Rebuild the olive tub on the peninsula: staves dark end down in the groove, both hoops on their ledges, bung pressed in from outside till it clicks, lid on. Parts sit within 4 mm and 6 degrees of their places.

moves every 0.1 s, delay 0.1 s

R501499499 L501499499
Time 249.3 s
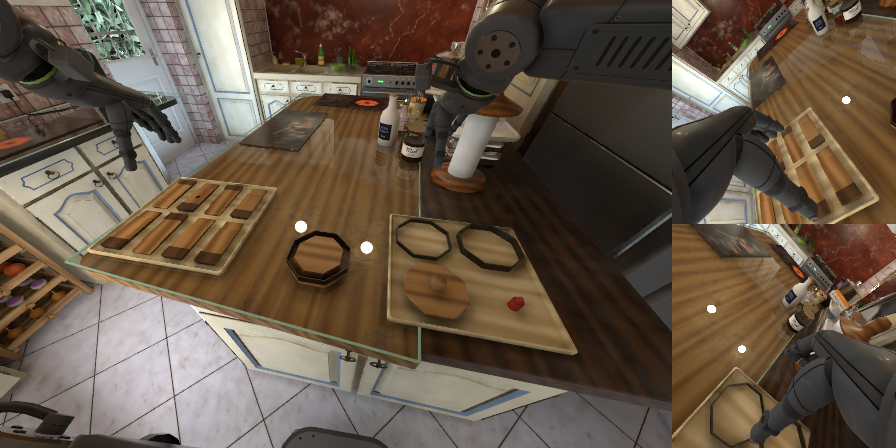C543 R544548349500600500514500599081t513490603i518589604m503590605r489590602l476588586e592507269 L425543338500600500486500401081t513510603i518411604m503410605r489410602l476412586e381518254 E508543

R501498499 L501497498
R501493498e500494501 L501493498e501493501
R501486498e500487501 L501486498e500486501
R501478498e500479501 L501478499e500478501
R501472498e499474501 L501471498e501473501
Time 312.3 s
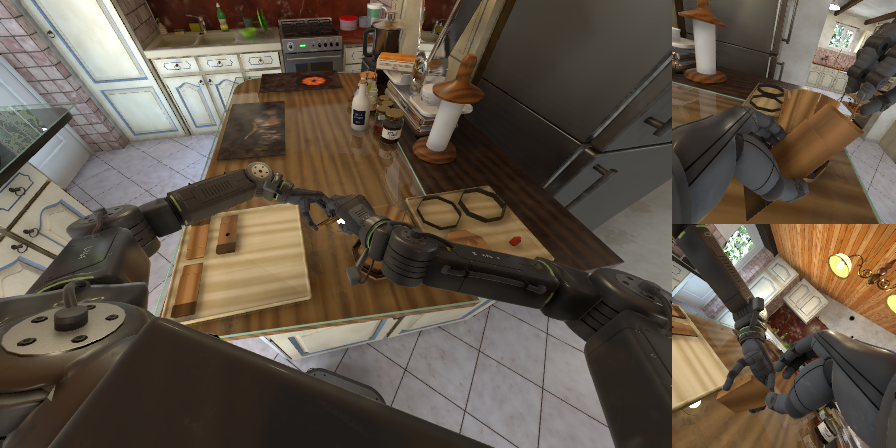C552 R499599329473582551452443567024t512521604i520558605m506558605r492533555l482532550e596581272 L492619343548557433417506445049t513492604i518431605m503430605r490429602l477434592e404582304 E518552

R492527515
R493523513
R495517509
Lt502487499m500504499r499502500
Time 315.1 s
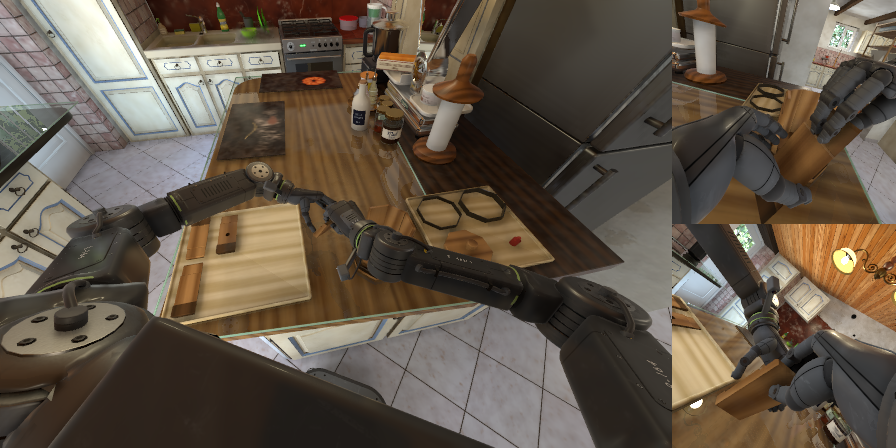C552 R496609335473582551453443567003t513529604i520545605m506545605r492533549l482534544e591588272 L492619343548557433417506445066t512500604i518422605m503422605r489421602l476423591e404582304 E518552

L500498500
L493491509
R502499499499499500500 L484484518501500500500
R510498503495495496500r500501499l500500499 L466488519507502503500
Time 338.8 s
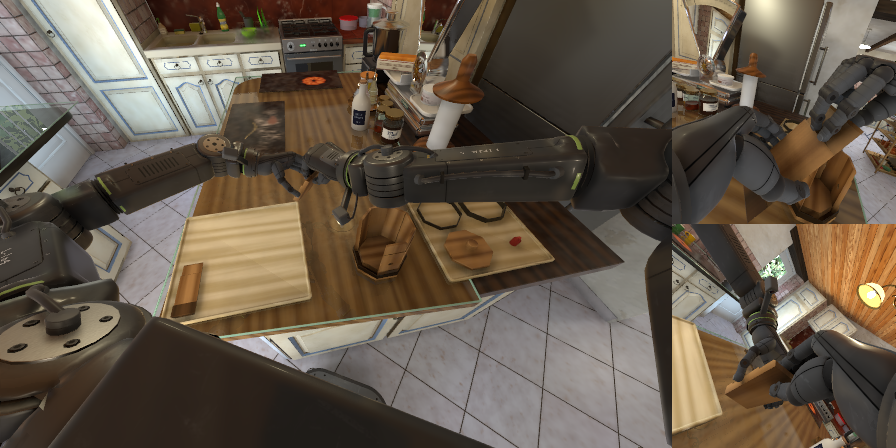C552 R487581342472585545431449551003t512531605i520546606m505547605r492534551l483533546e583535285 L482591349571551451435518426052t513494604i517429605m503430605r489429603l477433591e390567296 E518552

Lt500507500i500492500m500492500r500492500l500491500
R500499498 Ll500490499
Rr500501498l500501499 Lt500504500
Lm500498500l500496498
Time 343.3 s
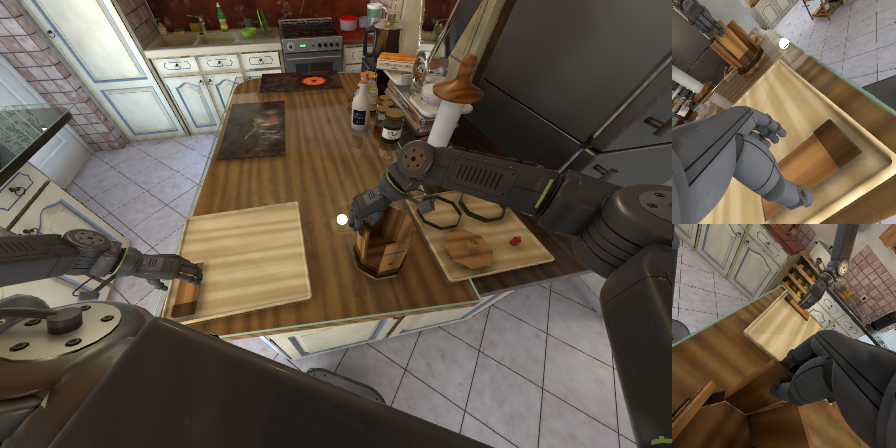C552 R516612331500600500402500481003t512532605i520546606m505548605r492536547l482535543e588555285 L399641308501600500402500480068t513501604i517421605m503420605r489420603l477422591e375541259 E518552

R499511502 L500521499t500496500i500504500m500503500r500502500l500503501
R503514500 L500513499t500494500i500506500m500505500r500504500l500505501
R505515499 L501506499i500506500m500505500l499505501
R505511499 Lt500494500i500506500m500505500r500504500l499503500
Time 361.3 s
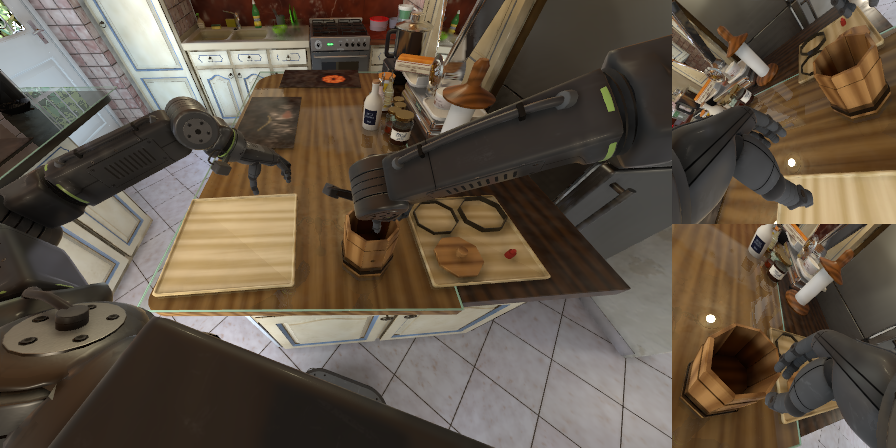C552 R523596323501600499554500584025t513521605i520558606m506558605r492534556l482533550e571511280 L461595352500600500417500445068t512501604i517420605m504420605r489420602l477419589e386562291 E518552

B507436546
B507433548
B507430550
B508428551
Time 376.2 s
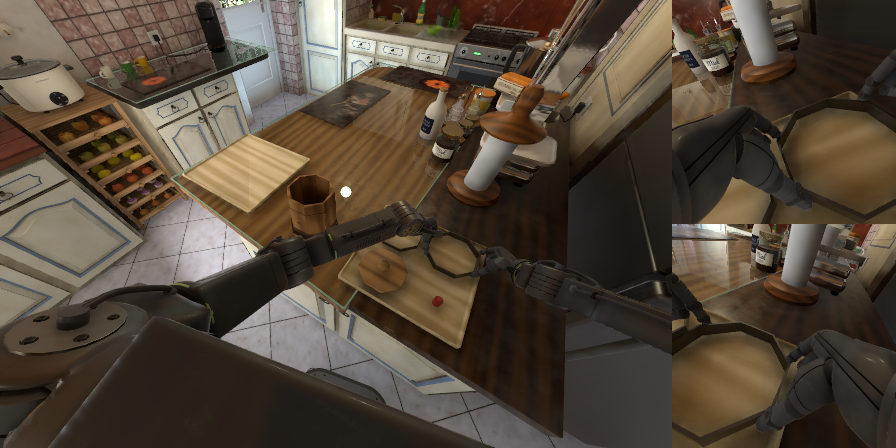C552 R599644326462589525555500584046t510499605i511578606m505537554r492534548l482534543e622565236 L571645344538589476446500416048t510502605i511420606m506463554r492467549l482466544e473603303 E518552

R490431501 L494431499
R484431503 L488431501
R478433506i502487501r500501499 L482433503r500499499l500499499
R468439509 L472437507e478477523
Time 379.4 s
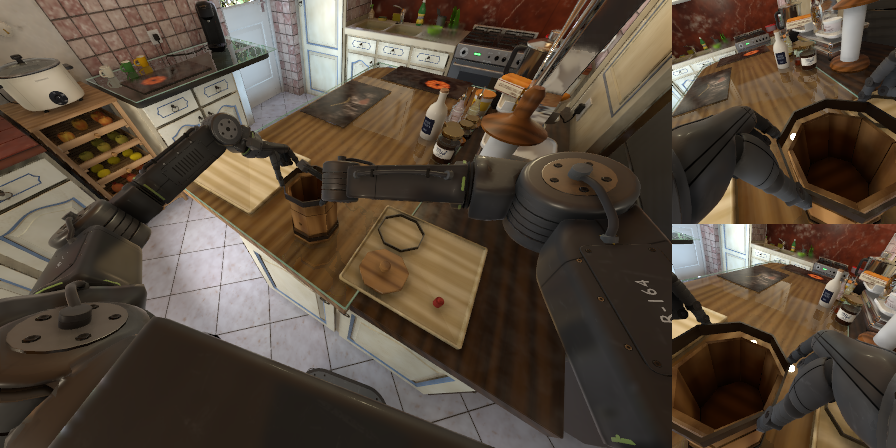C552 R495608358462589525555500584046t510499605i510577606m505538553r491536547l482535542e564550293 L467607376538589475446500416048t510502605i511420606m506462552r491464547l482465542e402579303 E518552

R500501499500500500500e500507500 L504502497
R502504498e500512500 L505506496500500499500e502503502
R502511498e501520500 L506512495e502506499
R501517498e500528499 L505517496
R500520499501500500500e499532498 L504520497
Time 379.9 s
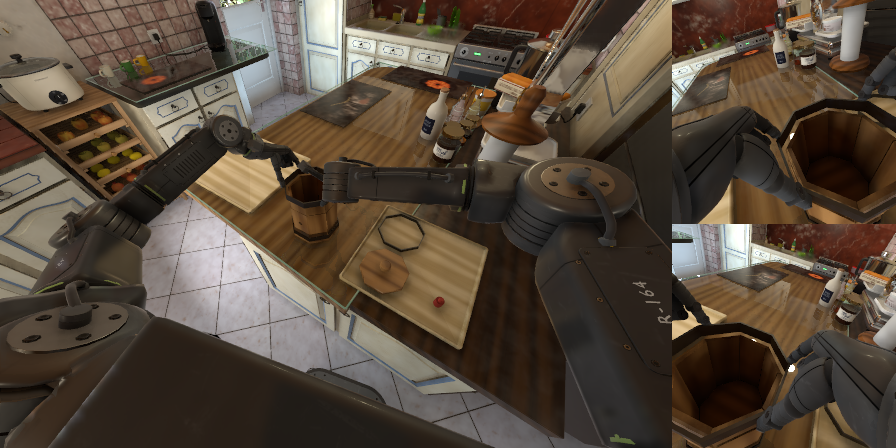C552 R496609358463590524555500584046t510499605i510577606m505538553r491536547l482535542e565553293 L468609376538589475446500416048t510502605i511420606m506462552r491464547l482465542e402580303 E518552

R499521499e497532498 L503521497
R499518499e498528497 L503518497
R499513499e498523497 L502514497
R499509499 L503510497
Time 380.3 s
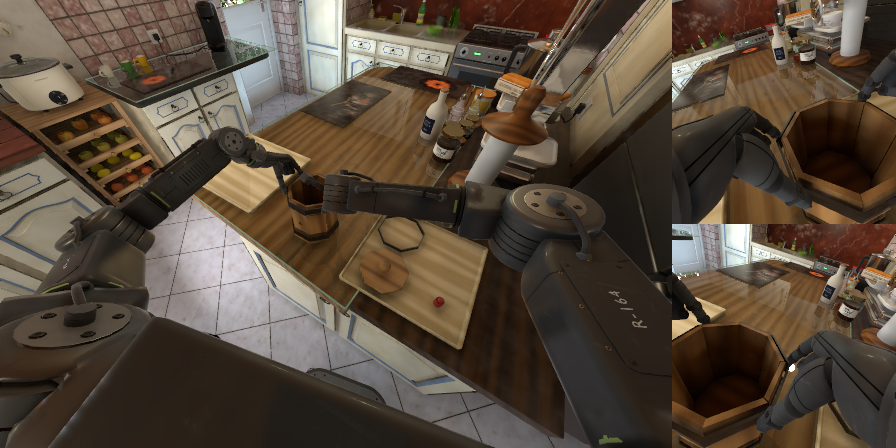C552 R496615358463590525555499584046t510499605i510577606m505538553r491536547l482535542e566562292 L468616376539589475446500416049t510502605i511420606m506462552r491464547l482465542e402582302 E518552

R499507499 L503507497
R499505499 L503504497
hold
hold
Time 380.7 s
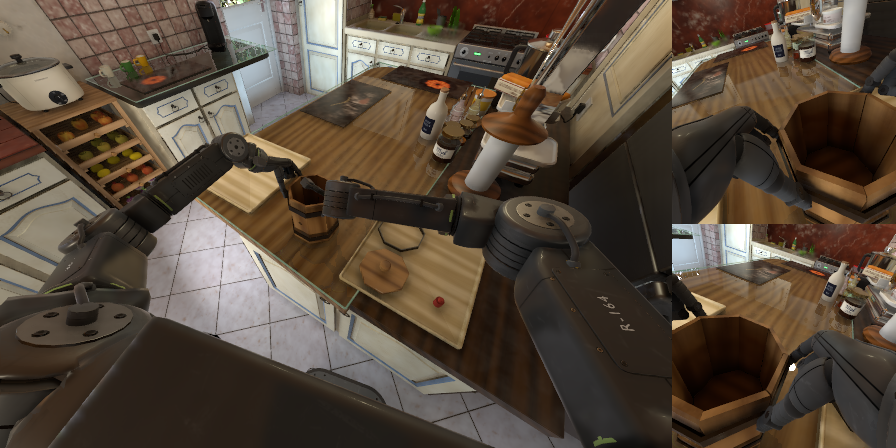C552 R496618358463590525554499584046t510499605i510577606m505538553r491536547l482535542e565566291 L468619376538589475446500416048t510502605i511420606m506462552r491464547l482465542e403583302 E518552

hold
hold
R500509499e497512498 L503510497
R500520499e496524495 L503520497
R500529499500501501500e493533493 L504529497
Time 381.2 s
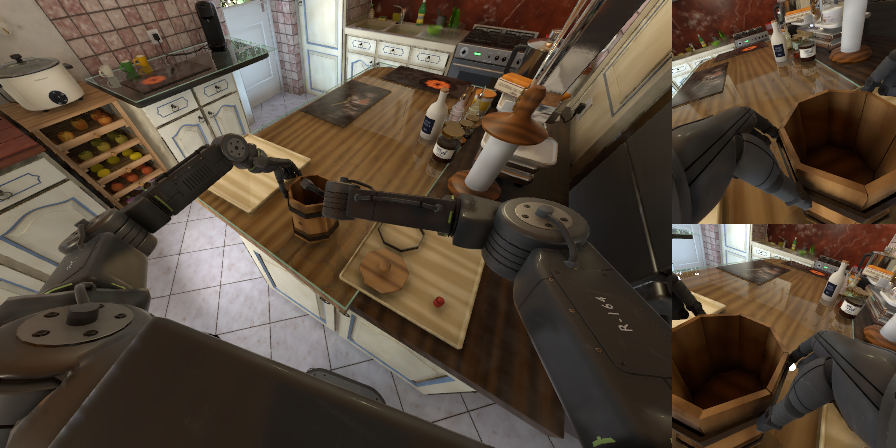C552 R496619358463590525554499584046t510499605i510577606m505538553r491536547l482535542e565567291 L468620376538589476446500416048t510502605i511420606m506462552r491464547l482465542e403584302 E518552

R499532499e492536491 L504531497
R499532499e491536489 L503532497
R499531498e490534489 L503531497
R499527498e491526490 L503527497
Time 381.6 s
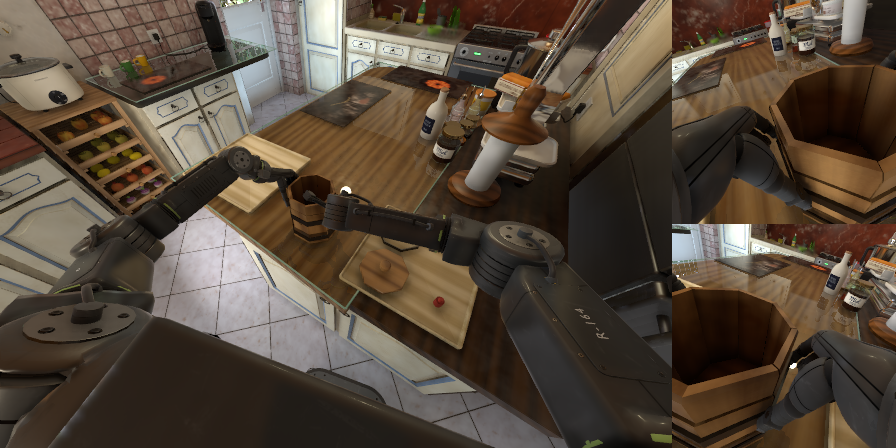C552 R496629358463590525555500584046t510499605i510577606m505538553r491536547l482535542e564578288 L468629376539589475446500416048t510502605i511420606m506462552r491464547l482465542e405587301 E518552

R499523498 L503523497
R499516499 L503516497500500501500
L503509497t507486502
Rt506513501i503488501
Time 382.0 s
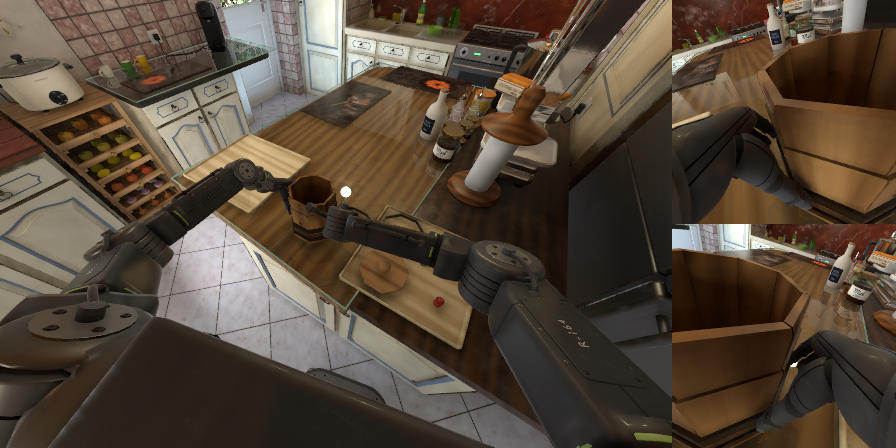C552 R496638358463589525555500584046t510499605i510577606m505538553r491536547l482535542e562585286 L468638376538589475446500416048t510502605i511420606m506462552r491464547l482465542e407591301 E518552

R499500499
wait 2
R499499499t504510501i502491501 L502499498t505490501i501510501
R500499498t501503501i500497501 Lt502497501i501503501
R501499498t500499500i500501500 L501499499t500501500i500499500
R504498497t500499500i500501500 L499498501t500501500i500499500
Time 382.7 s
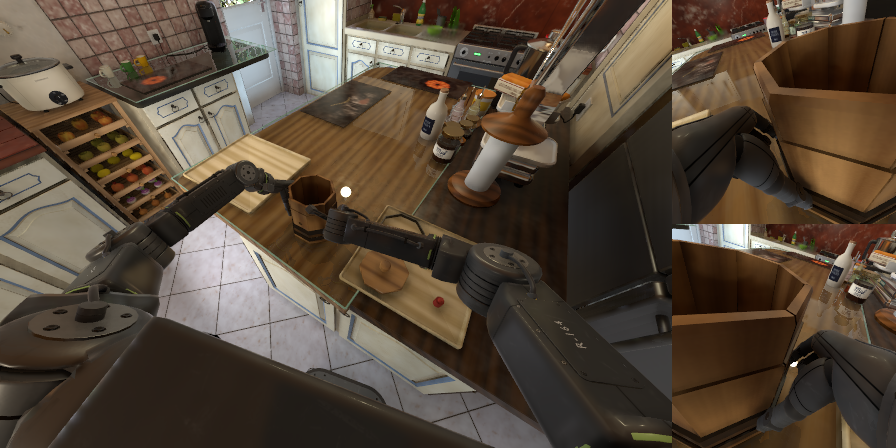C552 R496639358463589525555500583046t510499605i510578606m505538553r491536547l482535542e562586285 L468639376538589475446500416049t511502605i510419606m506462552r491464547l482465542e407591301 E518552

R514495493t500498500i500501500 L494494508502501500500t500501500i500499500
R526491488499500501500t500498500i500502500 L491487518504503501500t500502499i500498499
R544487486499500502500t501495499i501507499m500499503r500500502l500499503e546493491 L497478534506504502500t501504499i501495499m500501503r500500501l500501501
R558484486499500503500t502494498i502507498m500499506r500499503e557490485 L508471546508505503500t502505499i502494499m500501506r500500503l500502504
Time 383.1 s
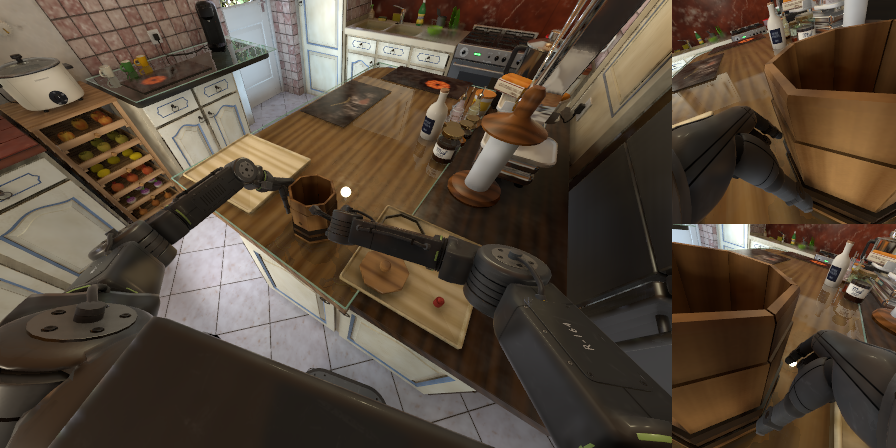C552 R500638356462589525555500583050t510496605i510580606m505538553r491536547l482535542e567586285 L466638379538590476444501417052t510504605i510418606m506462552r491464547l482465542e409591302 E518552

R568484487t502495499i502506499m500499506r500499506l500499505e562487480 L523469553510506504500t502504499m500502506r500501503l500501503
R573486487499500502500t502496499m500500505r500499505l500499503e561486475 L536470552510505505500t501503499i501496499m500500505r500502505l501501505
R574488488m500500504r500500503e558485471 L549474544510504506500m500500504r500501503l501500503
R574490489r500500502l500500501e554485468 L558478532509502507500r500500503l500500502
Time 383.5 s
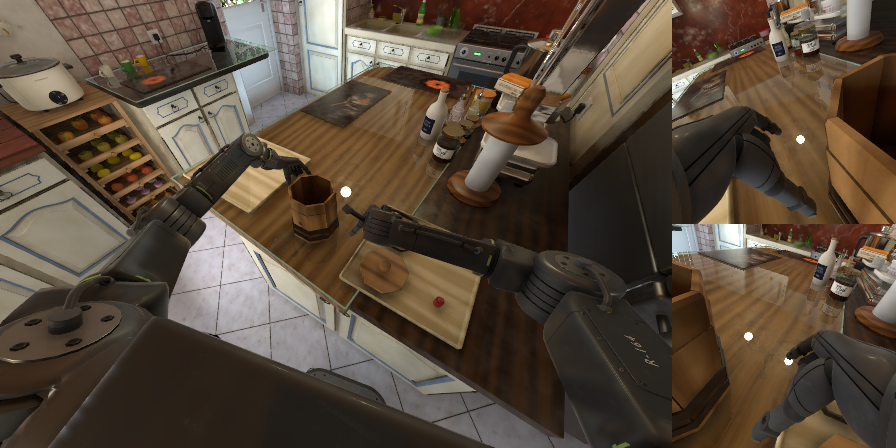C552 R519633352460588525555502583059t512491604i512587604m505536560r492534552l482533547e586582278 L471629395533593482439507421058t512509604i512412604m506464559r491465551l482466546e423585314 E518552

R573493490i500501500l501500501e548485467 L566485516509500508500r500500502l500500501
R572497492l501500501e542487466 L570492500508499508500l500500501
R568505493500500499500r500500501l500500501e534490468 L571499485507498509500m500500501
R563513495l500500501e526494472 L569505473506497509500r500500501
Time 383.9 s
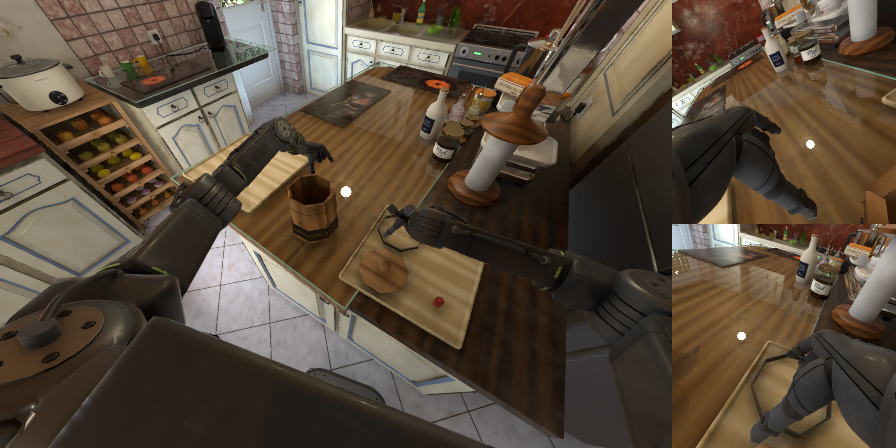C552 R543630349460588524555503583060t513490603i512589604m505536562r492534554l482533548e602577267 L490624404526596490437509423060t512510603i512411604m506464562r491466554l482467549e439580321 E518552

R552524496501499498500r500499501l500500501e517501478 L564509463504496509500l501500501
R541531497501499497500 L560512457503495508500
R525525497 L555515454502494509500
R512514498 L551516453501493509500l500501500
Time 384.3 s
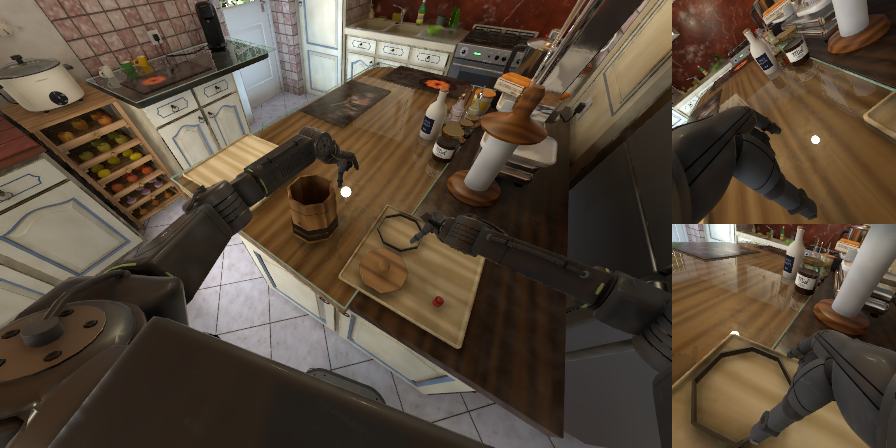C552 R561637348461589524555501584060t513490603i512589604m505536562r492534555l482533550e609577259 L512626394515599496440506421060t512510603i512411604m506464562r491466555l482467550e443584320 E518552

L546517453500494508500
L541517454500495506500
L536519455
L532521457
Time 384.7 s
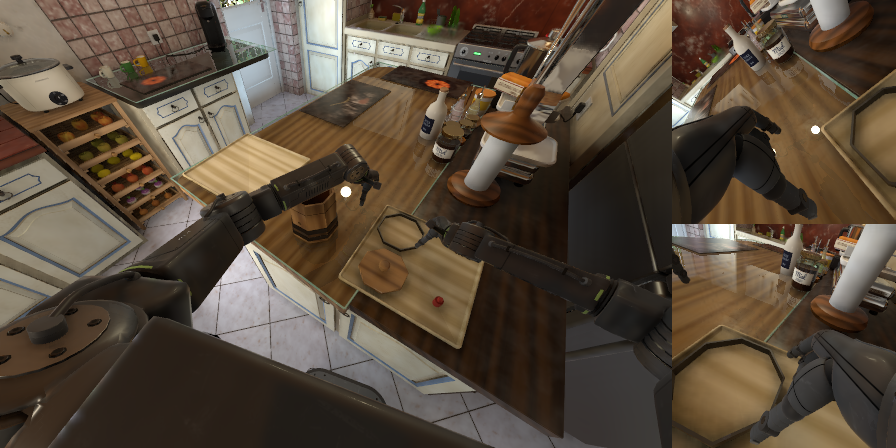C552 R565641348462589524554500584060t513490603i512589604m505536562r492534556l482533550e609578258 L527632379506600498445501416060t512510603i512411604m506464562r491466555l482467550e449588318 E518552

L524520466
L516517475
L508511486
L503505493
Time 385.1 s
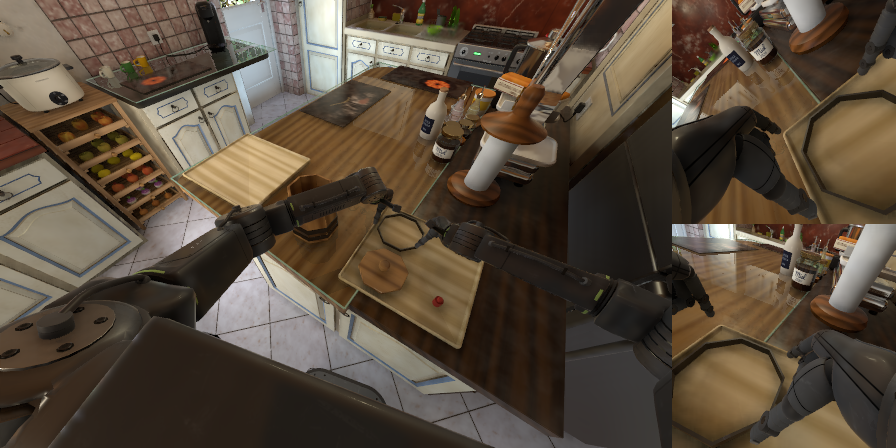C552 R565641348462589525554500584060t513490603i512589604m505536562r492534556l482533550e609578258 L536639367504600498446500416060t512510603i512411604m506464562r491466555l482468550e454594315 E518552

hold
hold
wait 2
R500505499 L499505499
R500510499 L499511498e503500500
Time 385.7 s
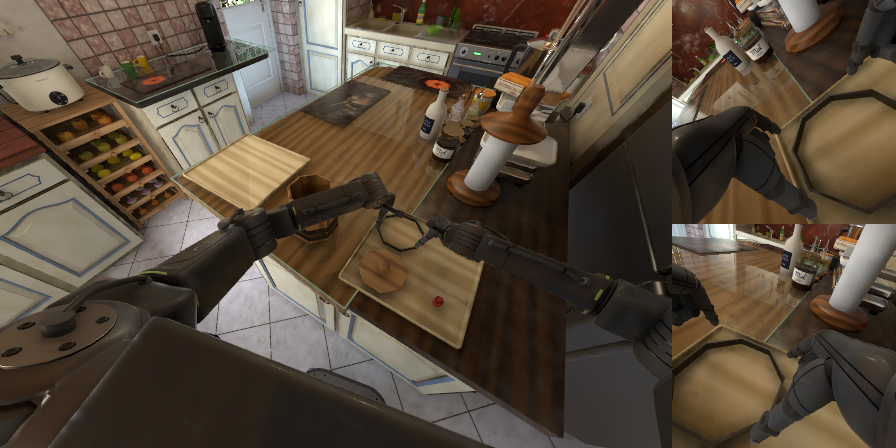C552 R565641348462589525554500584060t513490603i512589604m505536562r492534556l482533550e609578258 L538640366505600497446500416060t512510603i512411604m506464562r491466555l482468550e454595314 E518552

R500515499 L500515498
R499516499 L500516498
R498516499 L501516498
R497515500 L501515497500501500500
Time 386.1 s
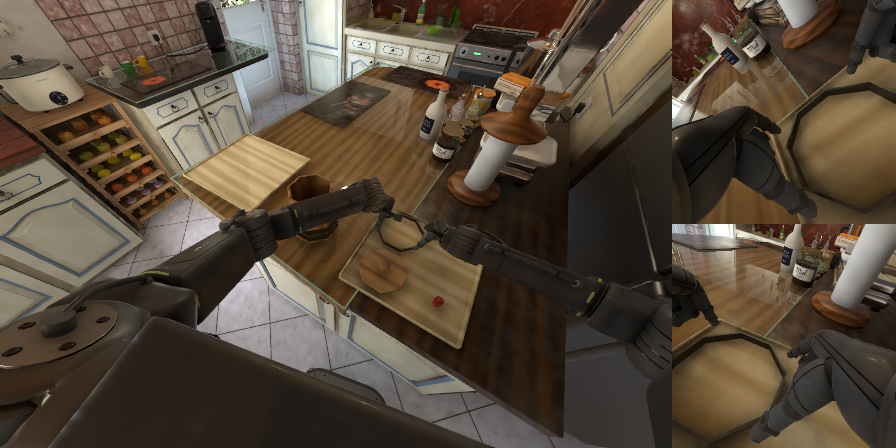C552 R565645348462589524554500584060t513490603i512589604m505536562r492534556l482533550e608580258 L538645366504600497446500416060t512510603i512411604m506464562r491466555l482468550e455595314 E518552

R497510500 L501511497
L500505498
hold
R499500499t500502501i500498501 Lt500493501i500502501
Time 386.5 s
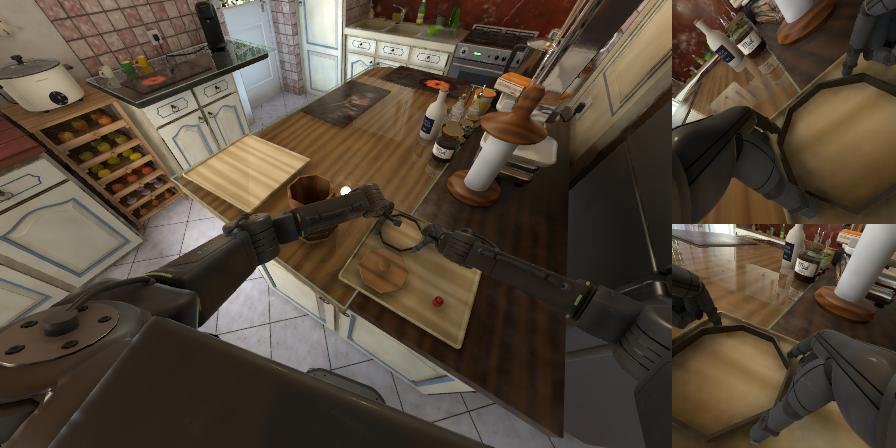C552 R564649348462589524554500584060t513490603i512589604m505536562r492534556l482533550e607583258 L538649365504600497445500416060t512510603i512411604m506464562r491466555l482468550e456596313 E518552

Rt500508501i500492501 Lt500491501i500508501
Rt500512501i500489501 Lt500492501i500511501
Ri500494501 Lt501494501i500503501
Rt501501501 Lt502489501i501504502m500500498r500500499l500499499
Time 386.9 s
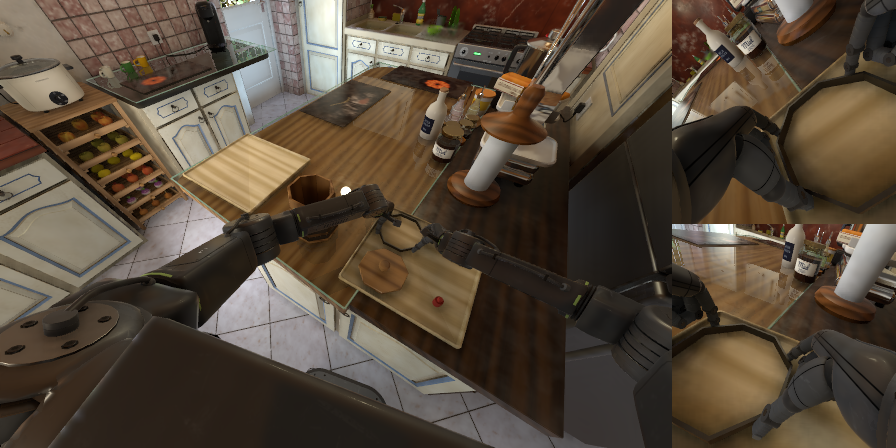C552 R564649348462589525554500584053t512494604i512582605m505536562r492534556l482533550e607583258 L538649365504600497445500416050t512503604i512417605m506464562r491466555l482468550e456597313 E518552

Rt501505501i501490502m500500498r500500498l501500499 Lt502483501i501510503m500500497r500500498l501500498
Rt502509502i501482502m500500497l501500498 Lt502484501i501515503l501500498
Rt502512502r500500497 Lt503485500i501517502m500500497r500500498l501500498
Rt502515502i502483501m500500497l500500498 Lt504486500m500500497r500500498l501500498
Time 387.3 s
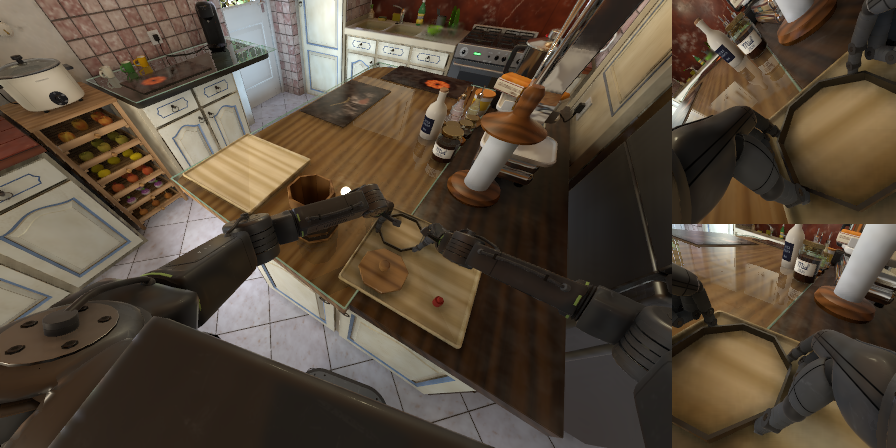C552 R565649348462589525555500584049t511496605i511580605m505536561r492534554l482533549e607583258 L538649365504600497445500416044t510498605i512418606m506464560r491466554l482467548e456596313 E518552

Rr500500498l500500498 Lt505486500i502513502r500500498
Rt503514502m500500497r500500498 Lt505486500m500500497r500500498l500500498
Rr500500498l501501498
Rm500500497r500500498 Lm500500497r500500498l500500498
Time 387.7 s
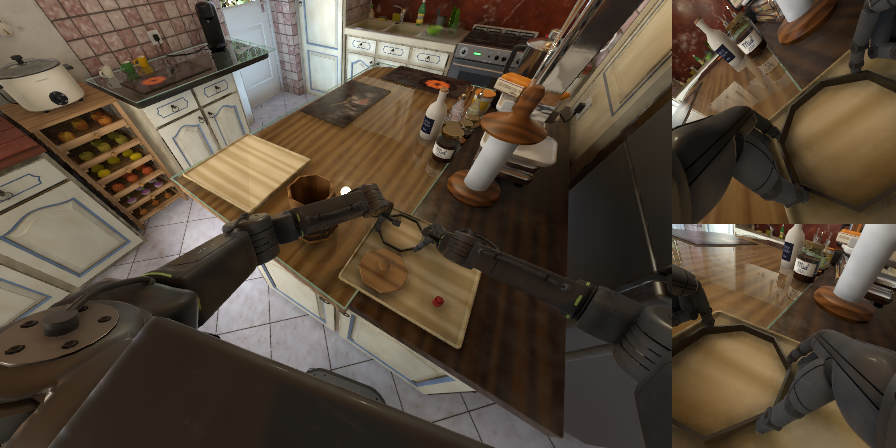C552 R565649348462589525555500584047t511497605i511578606m505536557r492533552l482533546e607583258 L538649365504600497445500416042t510497605i511420606m506464557r492466551l483467546e456596313 E518552

hold
Rt504514502m500500498r500501498l500500498 Lm500499498r500499498l500499499
hold
R497496500 L501496498
R497477500m500501499r500501499l500501499 L501477498i501512501r500499498l500499499
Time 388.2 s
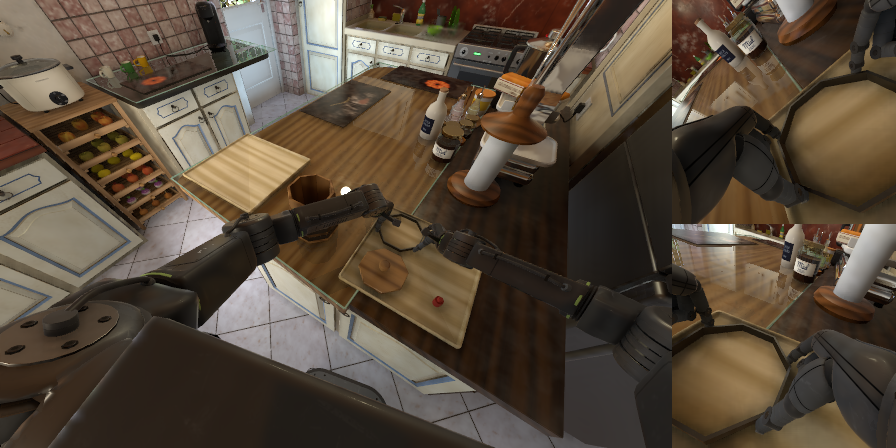C552 R565649348462589525555500584047t511497605i511578606m505536554r492534549l482534543e607583258 L538649365504600498445500416043t510497605i511420606m506463553r492465549l482466544e456596313 E518552

R497455500e510476502 L501455498
R495438500e513467502 L499438498
R493432499e511465504 L496432498t507486500m500499500r500499499
R488430500t505514502r499501499e508466505 L492430498
